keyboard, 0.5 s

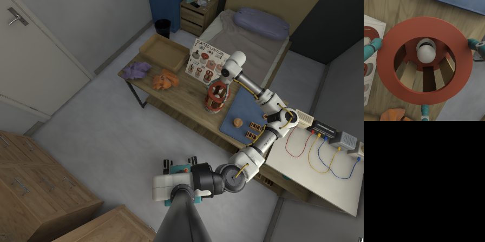R 266 832 547, -4 100 2, -70 -1 -71, 157, tips 0 -85 201, 73 43 202, -73 44 202. Base. Camera 1834, 0 93 36, 100 0 0

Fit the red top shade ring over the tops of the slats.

> a5 s3 k3 l2 x14
